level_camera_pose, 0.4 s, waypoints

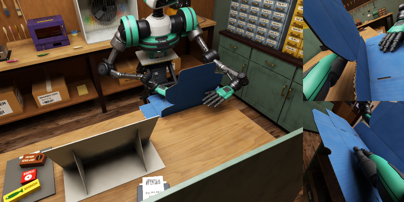R 70 823 1125, 24 96 -12, 87 -26 -41, 30, tips 55 104 74, 27 143 97, 4 154 101, -18 145 98, -40 125 83. L 306 764 1014, -50 87 0, 69 40 60, 29, tips 56 -104 75, 26 -143 97, 5 -153 102, -18 -145 97, -40 -124 84. Base. Camera 1584, -4 58 81, 100 6 0
R518706531524596488587474459030t500500500i500500500m500500500r500500500l500500500 L576691503450587500569540560029t500500500i500500500m500500500r500500500l500500500 B500500500

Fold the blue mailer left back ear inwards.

R516710532516598493589482458015i500497504m501474521r501497503 L592694504469594490575531558029t499499500i500501501m499501500r500501501
